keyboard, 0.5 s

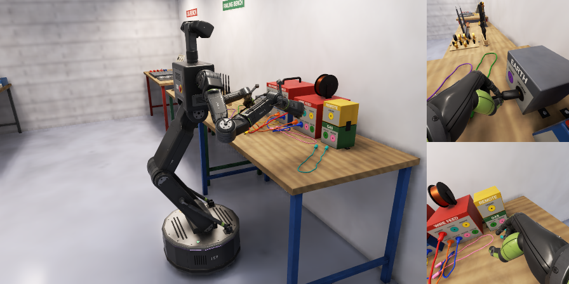R 410 434 1582, 17 61 77, 98 1 -22, 18, tips 15 23 125, 15 70 126, 6 44 75, -10 40 67, -22 39 60. L 295 600 2383, 53 82 22, 36 1 -93, 0, tips 15 -41 122, 17 -52 123, 6 -45 63, -10 -41 57, -22 -41 51. Base. Camera 1457, -2 34 94, 100 5 0

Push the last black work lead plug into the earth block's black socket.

R> a1 L> d5 s1 ring -1 -1 -1
